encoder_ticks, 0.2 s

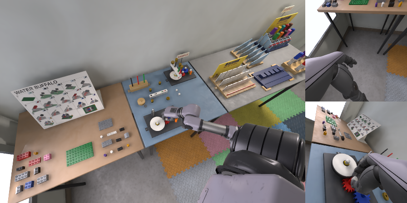R joints -36 35 117 29 -34 1, 317 -368 55, 9 4 -100, 96 25 9, 8, tips 16 37 123, 22 60 125, 5 60 124, -12 43 56, -28 40 51. L joints -62 26 133 20 -56 35, 77 288 52, -41 -34 -84, -86 -17 49, 96, tips 15 12 123, 26 -105 124, 5 -106 125, -16 -106 122, -40 -102 103. Torso joints 541. Base. Head -53 60. Camera 200 -53 856, 30 -40 -87, -80 -60 0
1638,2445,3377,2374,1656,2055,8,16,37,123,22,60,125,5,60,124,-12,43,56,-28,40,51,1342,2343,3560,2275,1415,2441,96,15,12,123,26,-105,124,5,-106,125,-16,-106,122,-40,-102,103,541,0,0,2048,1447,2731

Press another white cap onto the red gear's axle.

1638,2445,3376,2374,1656,2055,9,16,36,123,22,61,125,5,61,124,-12,44,56,-27,40,51,1342,2342,3560,2275,1415,2440,96,15,12,123,26,-105,124,5,-106,125,-16,-106,122,-40,-102,103,540,0,0,2048,1447,2731
